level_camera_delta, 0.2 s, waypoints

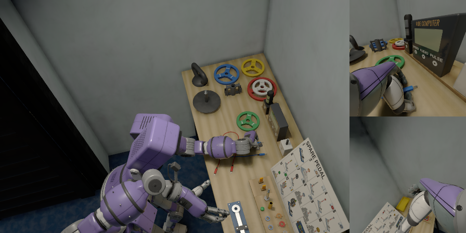R -4 1111 405, 69 62 38, 43 7 -90, 96, tips 15 -12 123, 21 106 124, 4 106 125, -13 107 122. L 241 1727 930, 45 89 0, -1 0 -100, 13, tips 17 -27 106, 17 -67 108, 6 -43 75, -10 -40 66. Base. Camera 2575, -11 83 55, 99 13 0

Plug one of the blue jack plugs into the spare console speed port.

R499500499 L500503500500500500496t500496500i500505500m500500500r500500500 B500500500
